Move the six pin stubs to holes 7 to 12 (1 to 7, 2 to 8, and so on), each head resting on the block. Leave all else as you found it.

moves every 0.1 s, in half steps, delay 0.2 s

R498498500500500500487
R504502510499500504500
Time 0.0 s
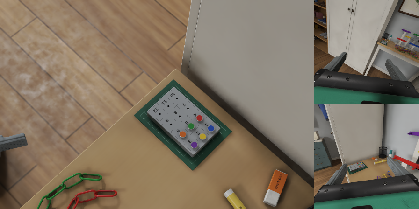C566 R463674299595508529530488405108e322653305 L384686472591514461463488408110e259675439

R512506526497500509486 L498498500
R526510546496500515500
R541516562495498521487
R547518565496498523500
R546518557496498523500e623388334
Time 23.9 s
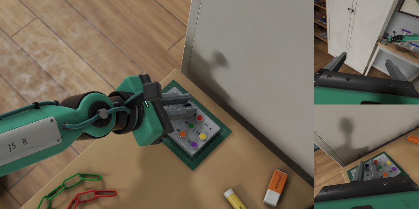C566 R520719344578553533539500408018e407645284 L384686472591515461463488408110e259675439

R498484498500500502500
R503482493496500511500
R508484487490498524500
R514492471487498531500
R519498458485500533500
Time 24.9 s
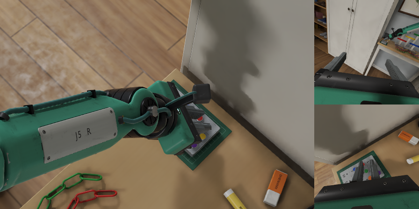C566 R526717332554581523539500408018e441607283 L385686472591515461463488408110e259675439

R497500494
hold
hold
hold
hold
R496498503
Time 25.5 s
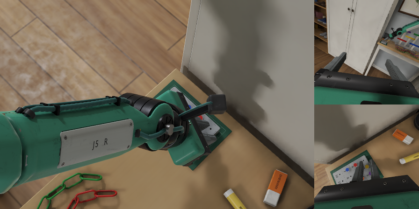C566 R527718330553582523539500408018e442606284 L385686472591515461463488408110e259675439

hold
R496498501
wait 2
R496502501
R496508501
R496508503
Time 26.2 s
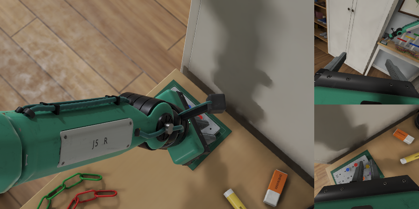C566 R527718330553582523539500408018e442607284 L385686472591515461463488408110e259675439

R496504501
hold
hold
hold
R496500499498500500492
hold
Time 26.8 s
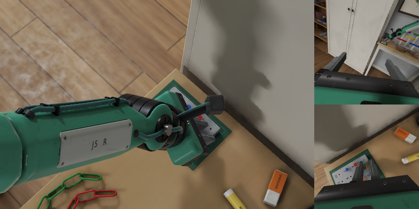C566 R527720330553582523539500408018e442608284 L384686472591514461463488408110e259675439

hold
hold
R496498501
R496492501500500500497
R496488501
R496482501
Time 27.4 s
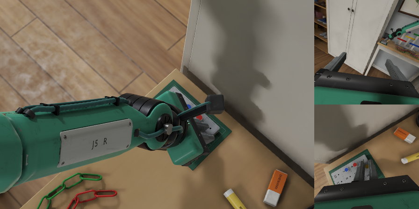C566 R527719330553582522539500408012e442608284 L385686472591515461463488408110e259675439

R496484501
hold
hold
hold
hold
hold
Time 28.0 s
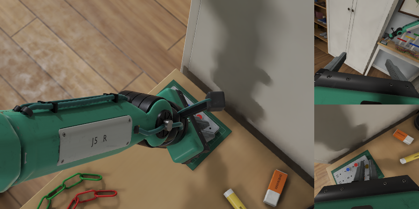C566 R527717330553582522539500408012e442606283 L385686472591515461463488408110e259675439

R498496498
hold
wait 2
R489490508
R479486518
R463490532
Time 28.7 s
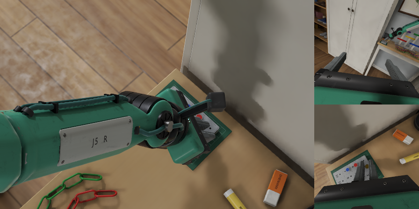C566 R526716331553582522539500408012e442605283 L385686472591515461463488408110e259675439

R453494546
R460500539
R474504525
R487502510
hold
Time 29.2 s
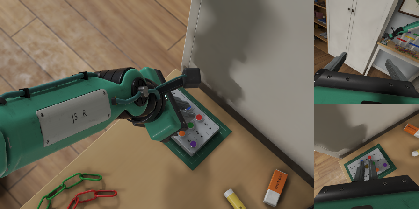C566 R517716340553582522539499408012e439607281 L384686472591515461463488408110e259675439

hold
hold
R496500501
R496504503
hold
R496500501
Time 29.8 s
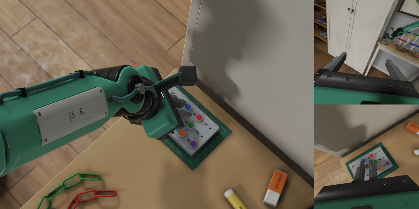C566 R517717341553582522539500408012e439608281 L385686472591514461463488408110e259675439

R496500499
R496502499
R498502500
hold
R498500500
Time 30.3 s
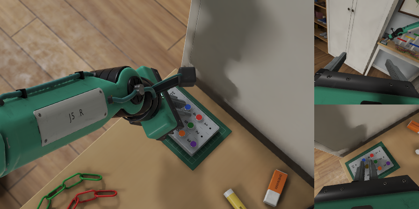C566 R517718340553582522539500408012e439609281 L385686472591514461463488408110e259675439

hold
hold
hold
R498500500
R496504501
R496504501
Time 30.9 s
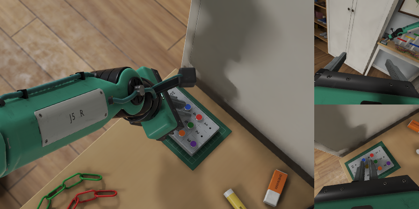C566 R517719341553582522539500408012e439610282 L385686472591515461463488408110e259675439

R498502500500500500506
R498500500
hold
hold
R496498501
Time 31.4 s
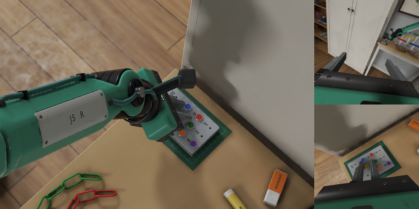C566 R517720341553582522539500408018e438611282 L385686472591515461463488408110e259675439

R496494501
R498488498
R502482489
R508482474
R517488453
R524496437
R520502448
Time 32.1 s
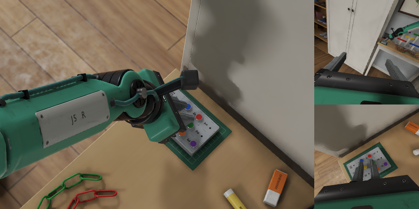C566 R518717337553582522539500408018e440605281 L385686472591514461463488408110e259675439

R511504468
R504502485
hold
hold
R496502501
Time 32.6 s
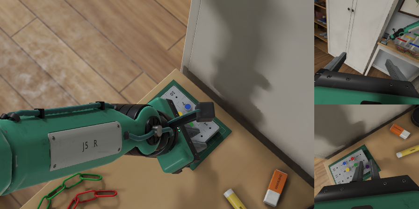C566 R523718327553582522539500408018e441603281 L385686472591515461463488408110e259675439

R496506501
R496506501
R496504501
hold
hold
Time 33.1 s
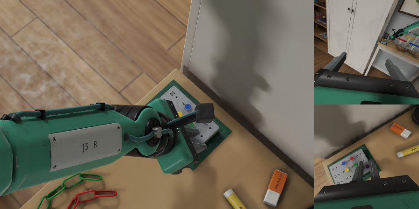C566 R523720327553582522539500408018e441605282 L385686472591515461463488408110e259675439

R496500501500500500492
hold
hold
hold
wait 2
R498498498
